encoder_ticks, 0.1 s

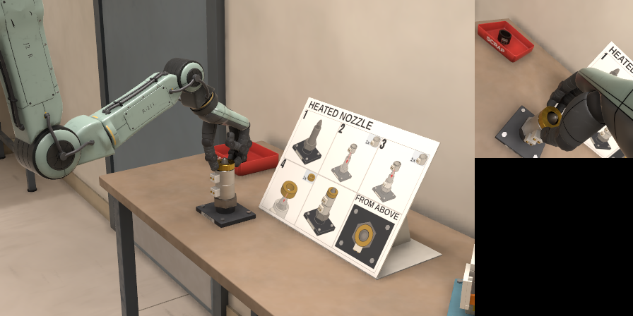R joints 5 2 109 -3 -74 5, 584 -30 990, 0 0 -100, 99 -16 0, 37, tips 20 28 148, 31 83 150, 8 84 150, -13 51 68. Torso joints 824. Camera -535 -1095 1561, 69 63 -34, 67 -74 -1
2101,2067,3293,2018,1202,2100,37,20,28,148,31,83,150,8,84,150,-13,51,68,824

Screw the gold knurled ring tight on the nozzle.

2046,2069,3290,1883,1171,2315,22,22,56,140,29,70,146,8,69,145,-13,51,68,824
